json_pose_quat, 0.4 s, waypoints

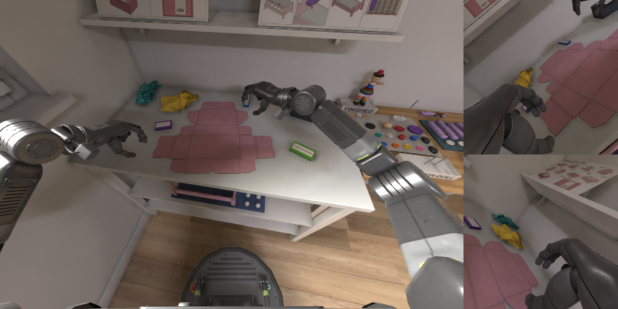R 651 -72 151, 39 38 -84, 59 59 55, 50, tips 15 14 124, 24 78 126, 6 80 125, -10 40 66, -21 39 60. L 458 308 129, 19 -14 -97, -92 32 -22, 40, tips 15 -19 124, 24 -75 125, 6 -74 125, -10 -40 67, -22 -39 59. Base. Head 0 46. Camera 130 1 515, 61 0 -79, 0 -100 0
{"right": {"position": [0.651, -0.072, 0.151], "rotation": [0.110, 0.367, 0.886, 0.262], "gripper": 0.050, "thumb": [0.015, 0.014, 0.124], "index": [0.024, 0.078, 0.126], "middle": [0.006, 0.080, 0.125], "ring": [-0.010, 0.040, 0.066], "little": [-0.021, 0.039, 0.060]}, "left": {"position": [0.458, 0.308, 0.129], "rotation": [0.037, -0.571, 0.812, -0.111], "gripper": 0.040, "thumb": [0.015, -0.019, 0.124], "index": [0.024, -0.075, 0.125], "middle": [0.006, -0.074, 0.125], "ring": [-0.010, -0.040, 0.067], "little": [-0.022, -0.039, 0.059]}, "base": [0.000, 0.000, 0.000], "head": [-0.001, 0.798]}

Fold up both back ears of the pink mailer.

{"right": {"position": [0.651, -0.072, 0.136], "rotation": [0.108, 0.367, 0.886, 0.261], "gripper": 0.038, "thumb": [0.015, 0.022, 0.124], "index": [0.023, 0.072, 0.125], "middle": [0.006, 0.072, 0.125], "ring": [-0.010, 0.040, 0.065], "little": [-0.021, 0.039, 0.059]}, "left": {"position": [0.558, 0.263, 0.125], "rotation": [0.076, -0.469, 0.859, -0.192], "middle": [0.006, -0.074, 0.126], "little": [-0.021, -0.038, 0.060]}}
